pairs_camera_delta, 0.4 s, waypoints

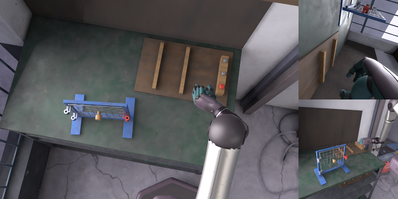R 217 -50 1380, 4 -80 60, -100 -7 -4, 21, tips 15 22 125, 15 71 126, 6 44 74, -10 40 66, -22 39 60. Base. Camera 2282, 0 -25 -97

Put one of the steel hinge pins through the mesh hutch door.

position x=+97 y=-53 z=+52 rotation rx=-11.6 ry=+2.2 rz=-0.6 thumb thumb_x=+0 thumb_y=+0 thumb_z=+0 index index_x=+0 index_y=+0 index_z=+0 middle middle_x=+0 middle_y=+0 middle_z=+0 little little_x=+0 little_y=+0 little_z=+0 | base forward=+0 left=+0 turn_left=+0.0
